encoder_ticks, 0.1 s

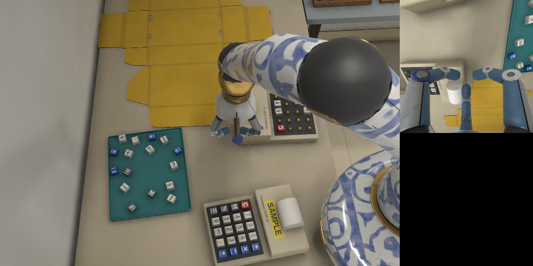R joints -3 41 -46 119 46 41 -41, 389 -225 111, 0 0 -100, 85 -53 0, 26, tips 0 -21 133, 18 10 133, -18 10 133. Torso joints 592. Base. Camera 453 251 974, 2 -48 -88, -100 4 -4
2009,2509,1521,3400,2571,2510,1581,26,0,-21,133,18,10,133,-18,10,133,592,0,0,2048

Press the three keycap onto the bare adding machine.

1970,2581,1519,3316,2615,2550,1752,26,0,-21,133,18,11,133,-19,11,132,592,0,0,2048
